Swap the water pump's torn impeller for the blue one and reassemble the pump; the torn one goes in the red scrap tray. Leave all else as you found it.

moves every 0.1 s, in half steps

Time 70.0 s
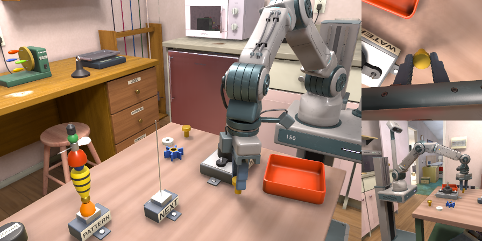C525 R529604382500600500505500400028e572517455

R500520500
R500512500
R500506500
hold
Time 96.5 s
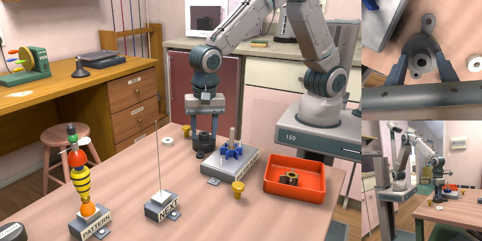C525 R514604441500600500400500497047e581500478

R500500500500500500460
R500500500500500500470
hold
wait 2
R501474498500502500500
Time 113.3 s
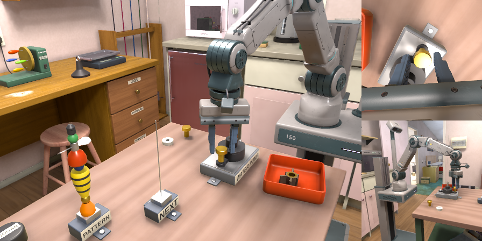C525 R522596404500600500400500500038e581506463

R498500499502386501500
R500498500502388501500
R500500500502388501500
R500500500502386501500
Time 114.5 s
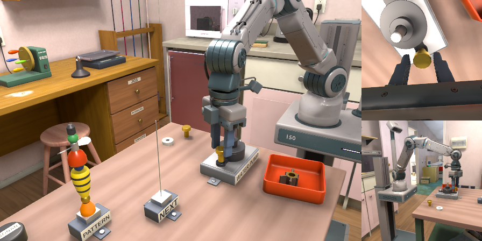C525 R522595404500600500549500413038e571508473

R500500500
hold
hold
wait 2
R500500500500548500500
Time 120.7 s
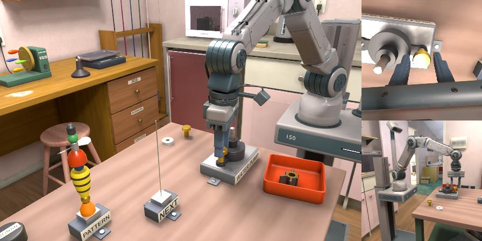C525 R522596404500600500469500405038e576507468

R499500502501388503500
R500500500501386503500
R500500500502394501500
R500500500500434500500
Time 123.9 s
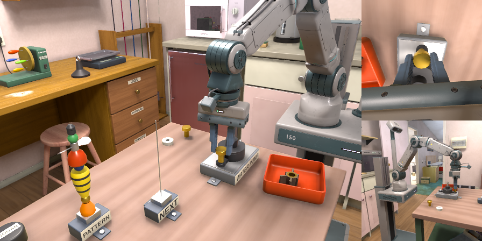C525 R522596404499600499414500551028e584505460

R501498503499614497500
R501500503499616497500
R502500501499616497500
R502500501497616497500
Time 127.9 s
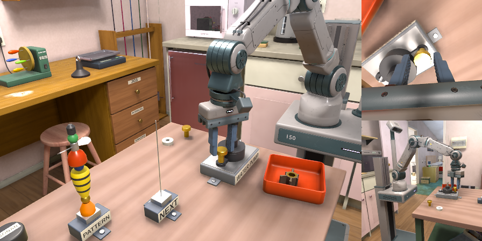C525 R522596404500600500409500459038e579506465

R499500502500386500500
R500500500502386501500
R500500500502388501500
R500500500502388501500
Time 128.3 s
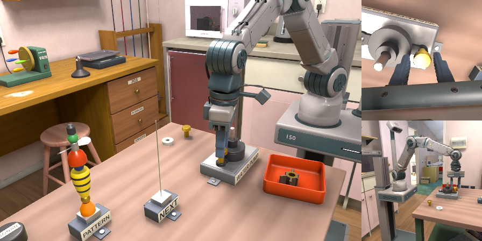C525 R522596404500600500479500402038e574507469

R499500502502388501500
R500500500500394500500
R500500500500432500500
R500500500
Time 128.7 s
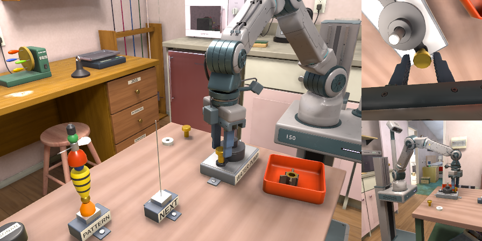C525 R522596404500600500545500411038e571508473

hold
R501500498500500500462
hold
hold
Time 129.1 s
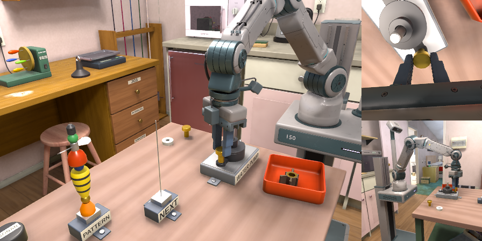C525 R522596404500600500549500413028e571508473

hold
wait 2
R499500502500544500500
R499500502498590499500
R499500502498608499500
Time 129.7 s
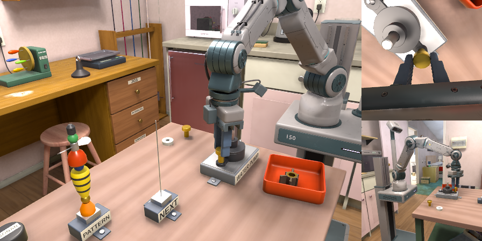C525 R522596404500600500529500404028e572508471

R499500502498608499500
R499500502498608499500
R499500502497610501500
R499500502497610501500
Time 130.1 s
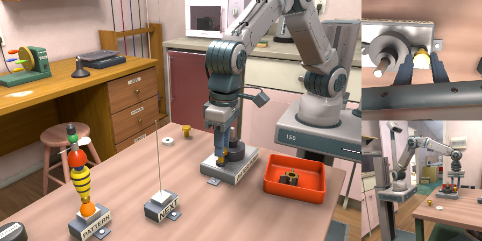C525 R522596404500600501453501412028e576507467

R501500503496608501500
R501500503497608501500
R501500503497610501500
R501500503498610499500
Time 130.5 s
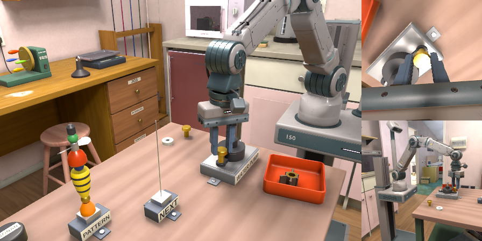C525 R522596404500600500402500482028e580506463

R501500503500608500500
R501500503500608500500
R501500503500610500500
R501500503499610497500
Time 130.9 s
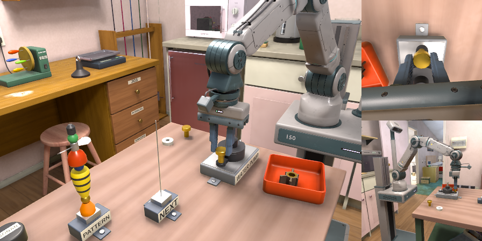C525 R522596404500600500418500558028e584506460

R503500503499610497500
R503502503499610497500
R502502501499612497500
R500502500499614497500
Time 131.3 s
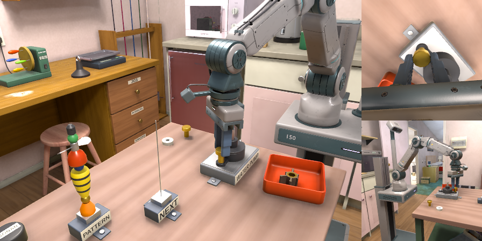C525 R522595404500600500482500598028e588506456

R499504502500608500500
R499506502500586500500
R499506502500560500500
R499506502501534498500
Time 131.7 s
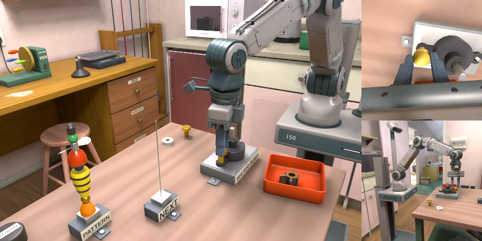C525 R522595404499600499542501591028e590506453

hold
hold
R499508502500502500511
hold
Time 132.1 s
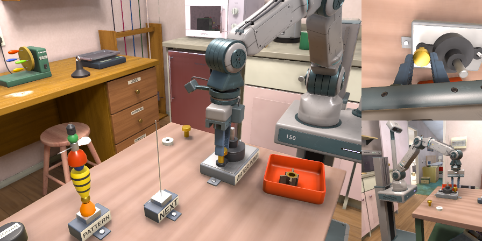C525 R522595404500600500546500589027e591507452

hold
R499500502
hold
hold
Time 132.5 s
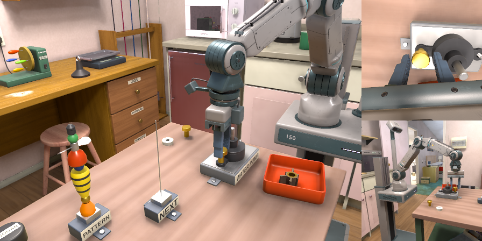C525 R522596404500600500547500588038e590507452

hold
hold
R499478504500490500500
R496460511500480500500
R488454536500472500500
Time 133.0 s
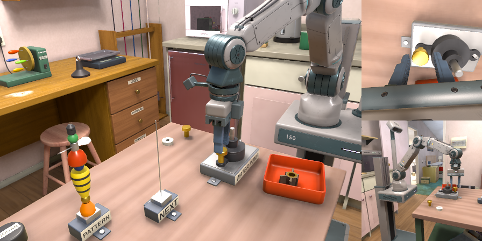C525 R522592405500600500540500591038e591505454

R477464562502466501507
R467478584502462501500
R464492593500462500500
R462500599500462500500
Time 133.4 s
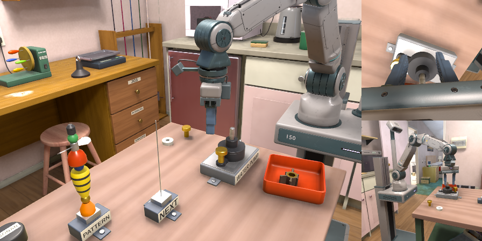C525 R516587421500600500515500599045e589501463

R460504598500462500500
R461508596502462501500
R463514597502464501500
R463522595502464501500
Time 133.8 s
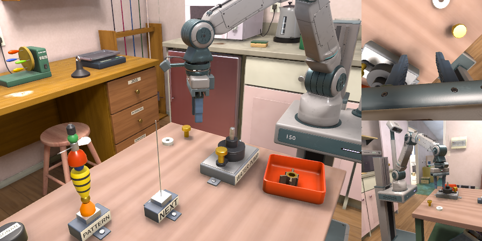C525 R508588442500600500487500599045e586499472

R465530590500462500500
R472540571500462500500
R478544552502464501500
R488540530502466501500
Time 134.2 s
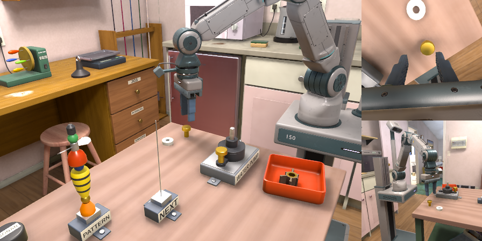C525 R502596458500600500461500592045e580500478

R495530513500472500500
R499518504500484500500
R500512500
hold
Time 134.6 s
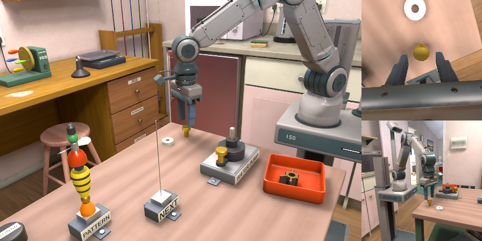C525 R501601460500600500449500586045e578501479

hold
hold
R500516500
R500530500
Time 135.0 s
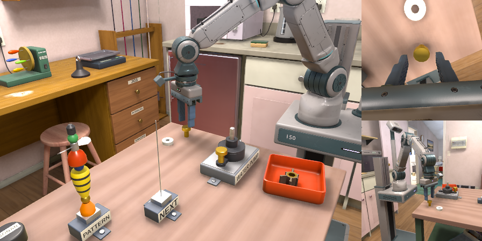C525 R501601460500600500449500586045e577502478

R502528501
R502516501
hold
hold
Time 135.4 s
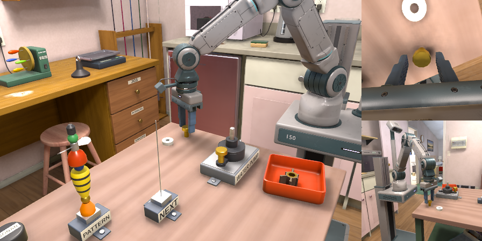C525 R502606460500600500449500586045e576503478

R500500500500500500460
R500500500500500500460
R500500500500500500460
R500500500500500500490
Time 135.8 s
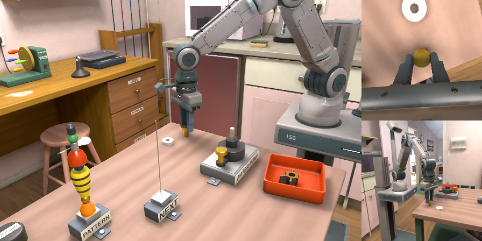C525 R501606460500600500449500586028e576503478

R500500500500500500490
R500500500500500500490
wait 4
R503484497500494500500
R509468492500484500500
R518458483501474503500
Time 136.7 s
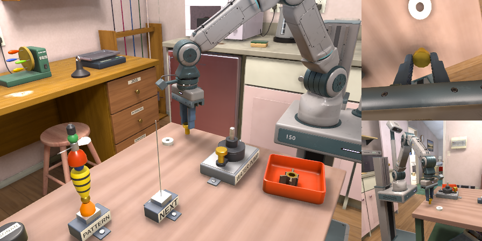C525 R503602459500600500443500582028e577501479

R529456476501466503500
R539460467500462500500
R545464462501460498500
R548470457500460500500
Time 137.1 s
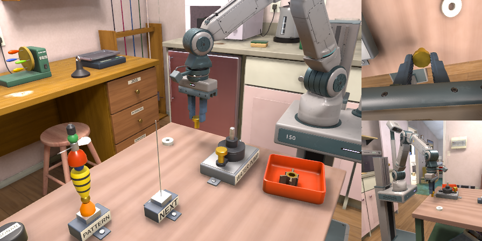C525 R511594451500600500422500562028e585497480

R552474454500462500500
R553478457500462500500
R551478456500460500500
R552478454500460500500
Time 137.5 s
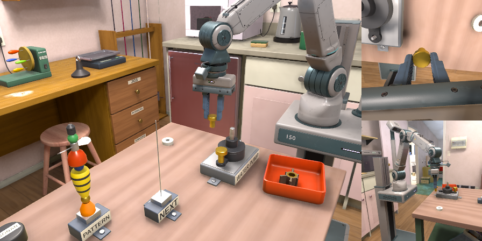C525 R522589442499600500407500537028e592493481

R552480454502462501500
R553484455503462499500
R553488457501462498500
R545496460500462500500
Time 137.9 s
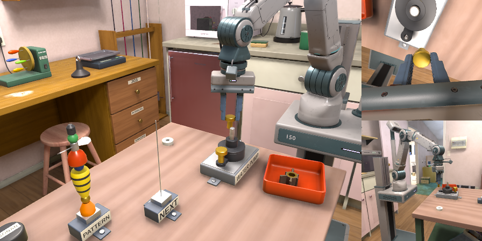C525 R533586432500600500400500510028e597491481

R539504467500460500500
R528516474500460500500
R516520484500462500500
R509520492500466500500
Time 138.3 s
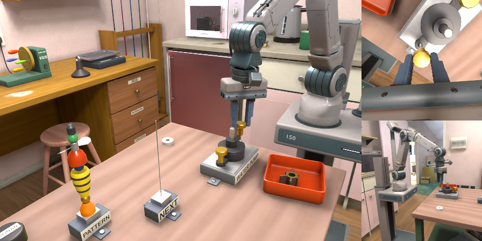C525 R538589427500600500402500481028e598491480

R503516497500472500500
R500514500500484500500
R500510500500494500500
hold
